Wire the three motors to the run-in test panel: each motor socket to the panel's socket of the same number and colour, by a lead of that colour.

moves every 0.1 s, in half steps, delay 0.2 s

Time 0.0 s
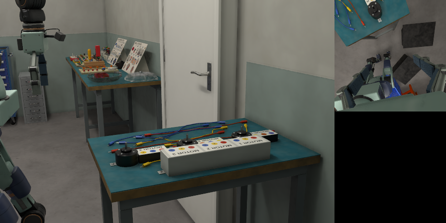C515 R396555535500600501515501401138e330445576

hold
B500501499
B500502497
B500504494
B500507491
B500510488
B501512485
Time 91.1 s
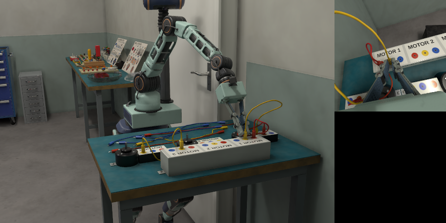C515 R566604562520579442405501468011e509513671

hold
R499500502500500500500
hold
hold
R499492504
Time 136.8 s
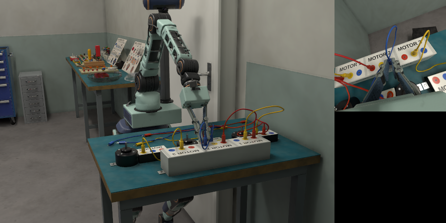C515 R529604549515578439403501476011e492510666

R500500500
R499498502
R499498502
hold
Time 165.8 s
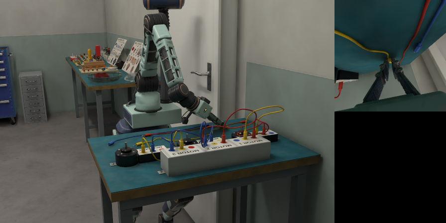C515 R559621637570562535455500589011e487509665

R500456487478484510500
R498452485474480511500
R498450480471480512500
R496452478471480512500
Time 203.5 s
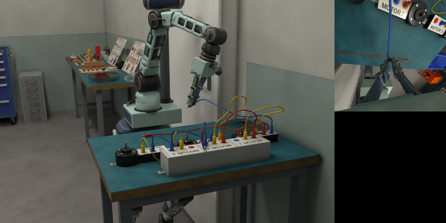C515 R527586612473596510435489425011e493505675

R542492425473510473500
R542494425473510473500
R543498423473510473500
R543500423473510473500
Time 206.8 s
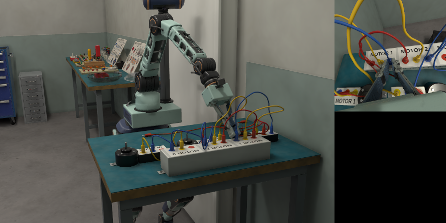C515 R557604559532577444412502452011e494511665

hold
R498528506
R499528504
R499526502
R499514502
R499500502
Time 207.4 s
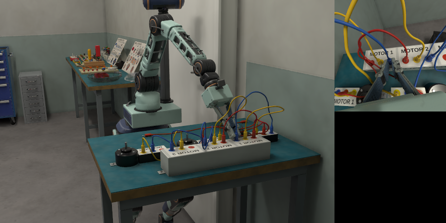C515 R557605559532577444412501452011e494511665

R499498502
R499498502
hold
hold
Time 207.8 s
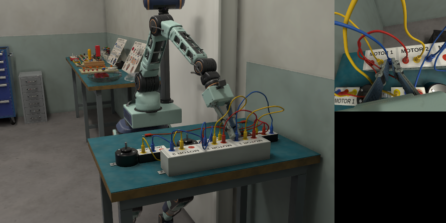C515 R557605559531579446412501452011e494511664

R499498502500500500511
hold
hold
hold
hold
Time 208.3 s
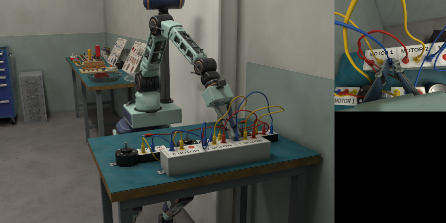C515 R557605559531578446412501452017e494511664

hold
R497494503501500503500
R494482506
R487464515503496505500
R478448524507492513500
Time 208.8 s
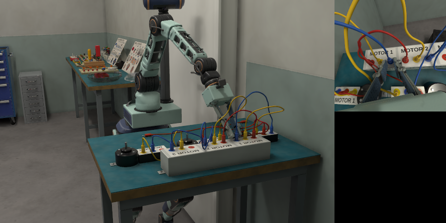C515 R557604559530579447412501452022e494511665

R468444534509488519500
R462450543511484526500
R450462547514482529500
R447474550514482529500
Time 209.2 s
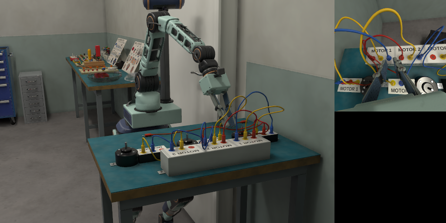C515 R552593565525584452416494445022e490506671

R444486554514482529500
R444496554513482531500
R440502552515480532500
R442506553516482530500
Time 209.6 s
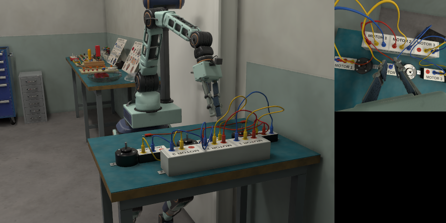C515 R540588576512592463428483433022e487502677

R440512552514482529500
R442514553513482531500
R442516553513482531500
R444518552513482531500
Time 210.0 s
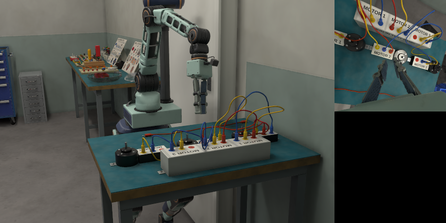C515 R527589588495596473443475422022e486500681

R444520552516482530500
R447520550516482530500
R446520552514480529500
R446522552514480529500
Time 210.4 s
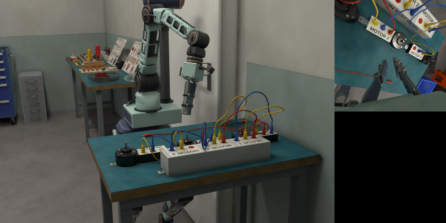C515 R515593599477595481460473412022e486499684

R446524552513482531500
R449526551513482531500
R450528552514482529500
R451532550514482529500
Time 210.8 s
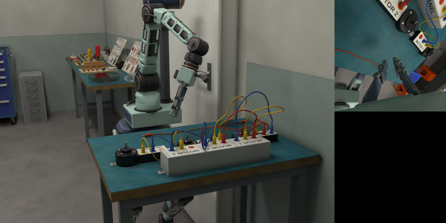C515 R503598610459590485480475405022e486498687

R455536549512482529500
R459536546513484527500
R468532536510488522500
R480522523508492515500
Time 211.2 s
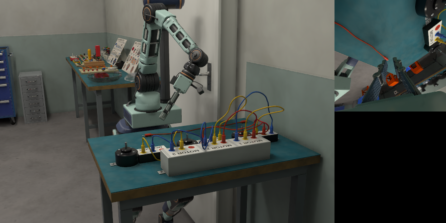C515 R492605621442580486499481402022e487498688

R488512513504496508500
R494504505501498503500
hold
R502500501
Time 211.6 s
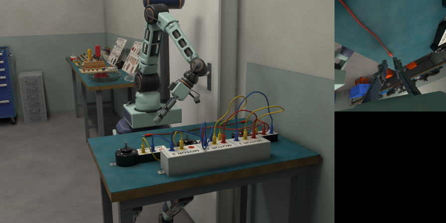C515 R488609626436575485506486401022e489499686

hold
R498504499501498503500
R495508496503496505500
R489516495505492510500
R484524491507486517500e513516464
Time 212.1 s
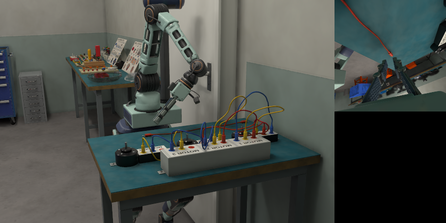C515 R488609626435575485507486401022e489499686

R480530490510482522500
R480536490510480522500
R481536492509482519500
R483534493506488514500
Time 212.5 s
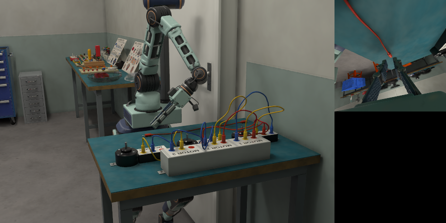C515 R484615624427566482519495402022e494504677

R489526495503492509500
R494516498
R498508499
R498504499
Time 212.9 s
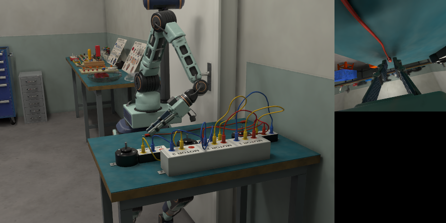C515 R481622622423560478528501404022e497508671

hold
R500502500501500498478
hold
hold
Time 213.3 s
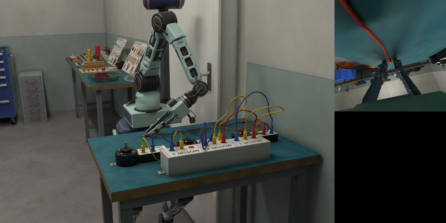C515 R481622622423560478528501404022e497508671

hold
hold
hold
hold
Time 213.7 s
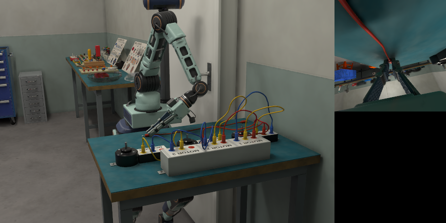C515 R481622623423560478528501404011e497508671

hold
R499490496499502497500
R500480494495506494500
R499466491493510487500
R500456487489514480500
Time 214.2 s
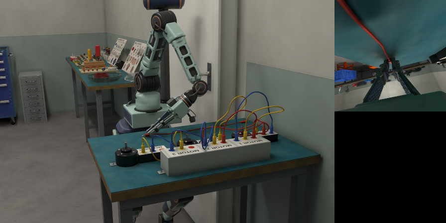C515 R481621622424561479527500404011e497507672

R499450483487520475500
R500452481487522473500
R500454479487520475500
R501454477485520474500
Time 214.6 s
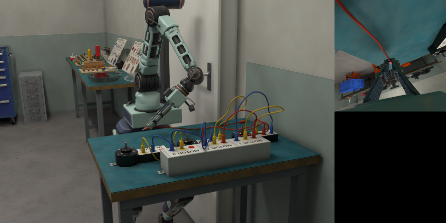C515 R481611618433573483511487401011e488500682

R502458473486522472500
R501460471486522472500
R502464467485520474500
R504466466485520474500
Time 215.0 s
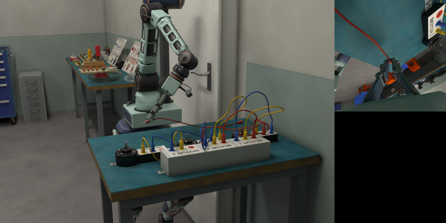C515 R481601612447583484492476403011e482497690

R505470464486520472500
R504474461486520472500
R505480458484520472500
R505482456484522472500
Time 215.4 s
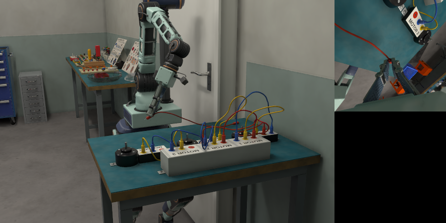C515 R483595605462591482471470409011e479496693

R507486456486522472500
R508490454486520472500
R508494454486520472500
R508496454484520472500
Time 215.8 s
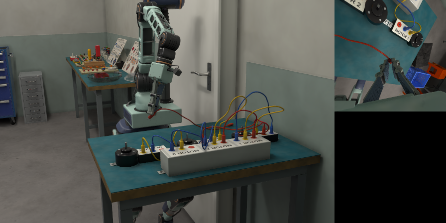C515 R484591595478595477451469419011e477496692

R508500454484520472500
R510502455486520472500
R510504453486522472500
R509508452484522472500
